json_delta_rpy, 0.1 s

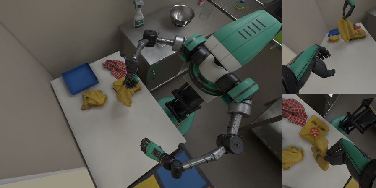R 542 -254 1107, 63 -1 -78, -78 1 -63, 0, tips 20 39 125, 20 54 126, 6 48 125, -12 47 122, -28 49 109. L 610 144 1054, -10 -34 -94, -44 86 -26, 51, tips 15 -14 124, 21 -80 125, 4 -80 126, -12 -81 122, -28 -83 110. Base. Camera 743 164 1916, -28 -34 -90, -83 55 5

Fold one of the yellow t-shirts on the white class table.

{"right": {"position": {"x": -1.8, "y": 9.0, "z": -0.1}, "rotation": {"roll": 0.0, "pitch": -0.4, "yaw": 0.0}}, "left": {"position": {"x": 0.2, "y": -10.8, "z": 5.0}, "rotation": {"roll": -0.4, "pitch": 1.4, "yaw": 0.2}}}
